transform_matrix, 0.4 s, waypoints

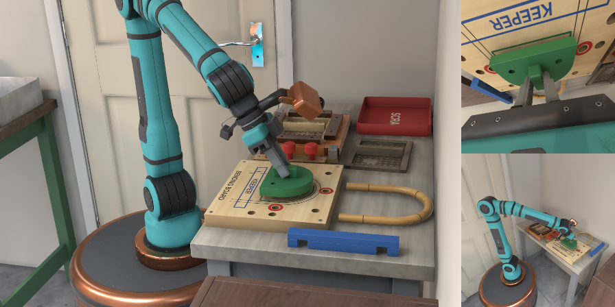R 559 -244 49, 49 10 -87, -19 98 0, 20. Camera 1065 -1375 608, -46 80 -38, 88 47 -7
matrix: -0.849 -0.192 0.492 0.559 -0.167 0.981 0.095 -0.244 -0.501 -0.001 -0.865 0.049; gripper: 0.020

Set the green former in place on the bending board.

matrix: -0.849 -0.193 0.491 0.558 -0.168 0.981 0.095 -0.244 -0.500 -0.002 -0.866 0.038; gripper: 0.001
